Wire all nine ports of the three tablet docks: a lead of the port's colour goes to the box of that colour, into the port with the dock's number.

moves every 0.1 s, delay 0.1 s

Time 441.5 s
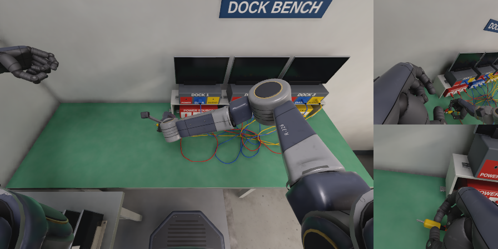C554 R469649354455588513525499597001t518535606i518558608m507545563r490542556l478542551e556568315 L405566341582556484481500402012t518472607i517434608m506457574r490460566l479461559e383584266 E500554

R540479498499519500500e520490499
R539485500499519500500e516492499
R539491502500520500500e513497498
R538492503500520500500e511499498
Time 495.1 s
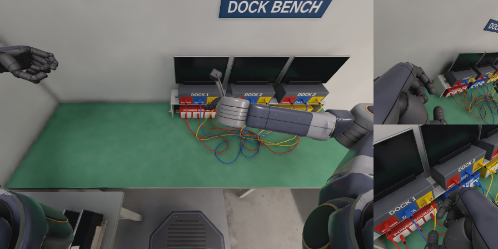C554 R527608352449574545576514564011t518528607i517566608m506544574r490540566l478539559e607568292 L405566341582556484481500402012t518472607i517434608m506457574r490460566l479461559e383583266 E500554

R546468494504481503500e541480426
R546468494504481504500e530474427
R543469495504483504500e519476436 Le500500502
R540470496504484504500
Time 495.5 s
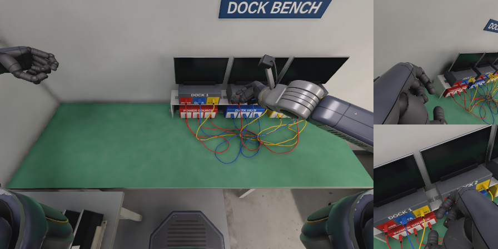C554 R546594349435569531555514583011t518528607i517566608m506544574r490540566l478539559e625559261 L405566341581556484481500402012t518472607i517434608m506457574r490460566l479461559e383584267 E500554

R539471497504485503500
R539471497504484503500e501529477
R539471495504483503500e498542491
R541470494504481504500e497530501
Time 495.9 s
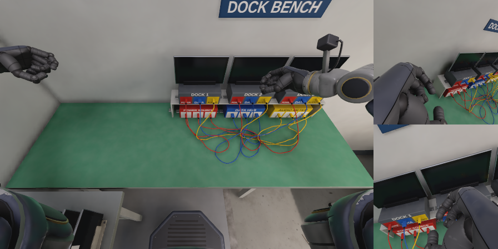C554 R563580348426564520534510593011t518528607i517566608m506544574r490540566l478539559e628560244 L405566341582556484481500402012t518472607i517434608m506457574r490460566l479461559e383583267 E500554

R542470494504481504500
R542471494504480503500
R540477493504481503500
R537488491504482503500
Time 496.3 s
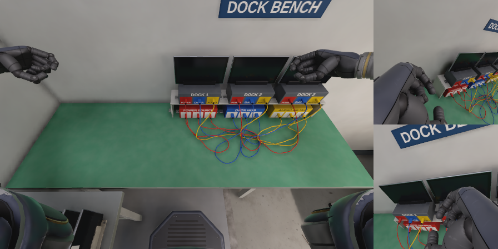C554 R581567345420559502506506600011t518528607i517566608m506544574r490540566l478539559e627569246 L405566341581556484481500402012t518472607i517434608m506457574r490460566l479461559e382584267 E500554

R532498490503484503500e498499517
R524504492502488502500e498499514
R515505494502493501500e499499509
R506503496501497501500
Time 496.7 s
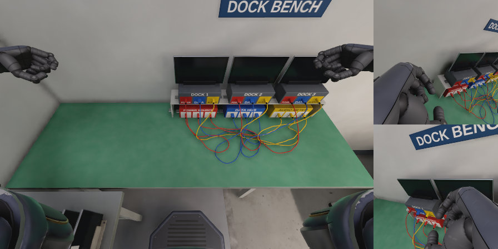C554 R595565341418556486483501599011t518528607i517566608m506544574r490540566l478539559e626569253 L405565341581556484481500402012t518472607i517434608m506457574r490460566l479461559e382583267 E500554

R501501498500499500500
hold
hold
hold
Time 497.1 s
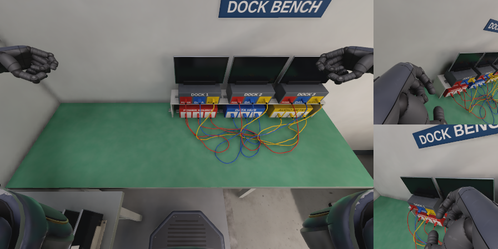C554 R597566340419556484480500598011t518528607i517566608m506544574r490540566l478539559e626569254 L405565341581556484481500402012t518472607i517434608m506457574r490460566l479461559e382583267 E500554

hold
hold
hold
hold
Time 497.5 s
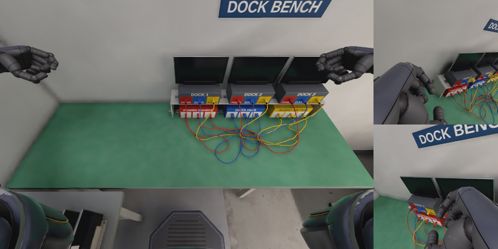C554 R597566340419556483480500598011t518528607i517566608m506544574r490540566l478539559e626569254 L405565341581556484481500402012t518472607i517434608m506457574r490460566l479461559e382583267 E500554

hold
hold
hold
hold
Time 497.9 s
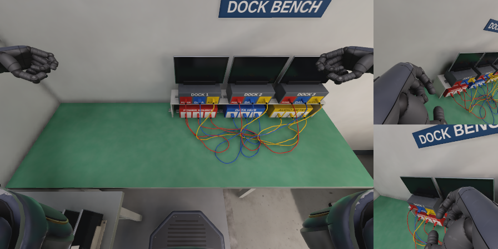C554 R597566340419556484480500598011t518528607i517566608m506544574r490540566l478539559e626569254 L405565341581556484481500402012t518472607i517434608m506457574r490460566l479461559e382583267 E500554

done
